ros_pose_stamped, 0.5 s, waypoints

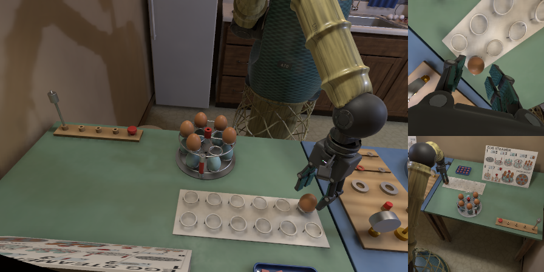R 745 187 83, -1 0 -100, -57 -83 1, 53. Base. Camera 1211 59 541, -73 -28 -62, -41 91 6
pose: {position: {x: 0.7450, y: 0.1872, z: 0.0833}, orientation: {x: 0.955, y: -0.296, z: -0.003, w: 0.003}}
gripper: {position: 0.0532}
base: {forward: 0.0000, left: 0.0000, turn_left: 0.000}

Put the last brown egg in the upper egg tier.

pose: {position: {x: 0.7457, y: 0.1877, z: 0.0437}, orientation: {x: 0.955, y: -0.296, z: -0.003, w: 0.001}}
base: {forward: 0.0002, left: 0.0000, turn_left: 0.000}
